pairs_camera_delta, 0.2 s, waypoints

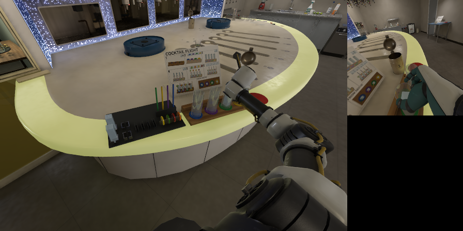R 330 -181 814, -26 8 96, 93 -25 27, 32, tips 15 14 124, 15 77 125, 7 44 66, -10 41 58, -22 40 53. Base. Head -35 41. Camera 595, 0 -74 -67

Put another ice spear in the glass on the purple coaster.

position x=+0 y=+0 z=+0 grip=-2 thumb thumb_x=+0 thumb_y=+1 thumb_z=+0 index index_x=+0 index_y=+1 index_z=+1 middle middle_x=-1 middle_y=-1 middle_z=+7 ring ring_x=+0 ring_y=-1 ring_z=+3 little little_x=+1 little_y=-1 little_z=+5 | base forward=+0 left=+0 turn_left=+0.0 | head pan=+0.1 tilt=+0.0
